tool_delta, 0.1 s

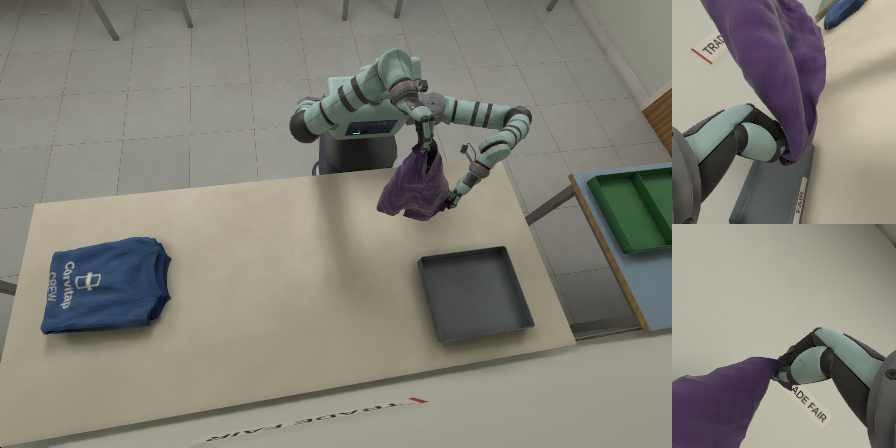R 243 621 468, 23 71 -67, 23 -71 -67, 0, tips 13 35 105, 17 42 105, 5 41 105. L 449 970 521, -10 99 -13, 58 17 80, 0, tips 11 -47 99, 17 -36 101, 0 -48 105. Base. Camera 1202, 6 92 40, 100 -6 0

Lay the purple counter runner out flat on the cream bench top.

R499500500t502522490i499486493m499492496 L501499500t506482488i499512493m504512494 B500500500
